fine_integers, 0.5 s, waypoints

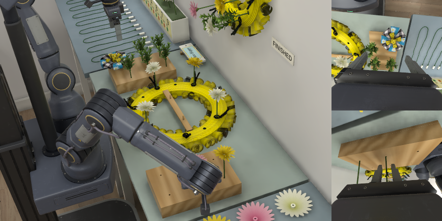R 370 -455 88, 12 70 -71, -99 17 0, 25. L 325 300 235, 0 0 -100, 0 100 0, 110. Base. Camera 59 -1425 1136, 19 77 -61, 94 -31 -10
37009,-45468,8825,-15873,18823,6585,2550,32544,30047,23487,3,-31395,-12,11000,0,0,0

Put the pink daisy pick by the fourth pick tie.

36991,-45513,8854,-15898,18808,6607,50,32547,30047,23486,2,-31391,-5,11000,4,0,0
